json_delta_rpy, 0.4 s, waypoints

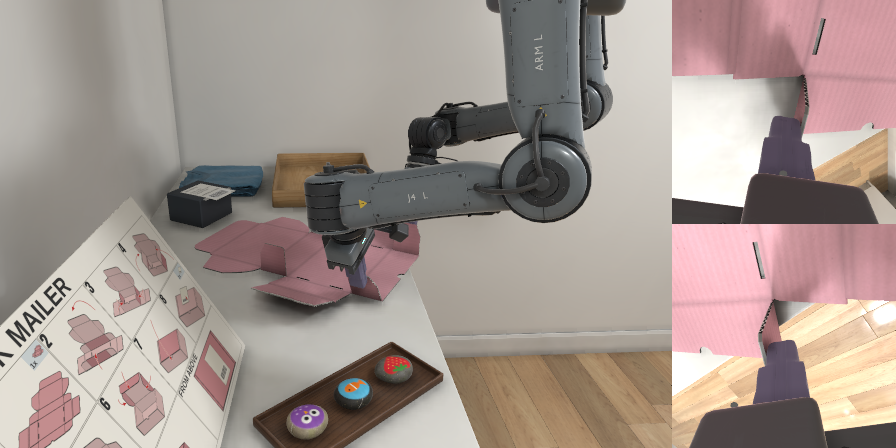R 255 -136 59, 1 38 -92, -1 -92 -38, 0. L 257 148 59, 0 -38 -92, -1 -92 38, 0. Base. Camera -82 937 535, 40 -83 -39, -90 -44 1

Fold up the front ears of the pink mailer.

{"right": {"position": {"x": 0.1, "y": 63.2, "z": -15.9}, "rotation": {"roll": 2.3, "pitch": 0.5, "yaw": 0.1}}, "left": {"position": {"x": -0.6, "y": -62.0, "z": -15.9}, "rotation": {"roll": -2.6, "pitch": 0.5, "yaw": -0.1}}}
